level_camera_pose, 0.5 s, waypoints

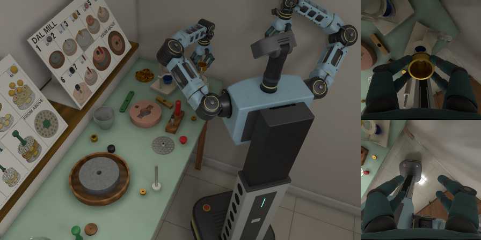R 487 965 1393, -1 100 0, 93 1 36, 65, tips 19 -41 131, 19 41 131, -19 40 131, -19 -41 131. L 161 1172 1472, 0 100 0, 92 0 39, 31, tips 19 23 130, 19 -24 130, -19 -25 130, -19 26 130. Base. Camera 1386, 3 73 68, 100 -4 0
R622741598499600500593501536065t500500500i500500500m500500500r500500500 L540793618500600500592500539031t500500500i500500500m500500500r500500500 B500500500

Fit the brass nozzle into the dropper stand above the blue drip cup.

R622741598500600500593500536065r500501500 L540804618500600500592500539016t498473489i505545470m505547467r505452468
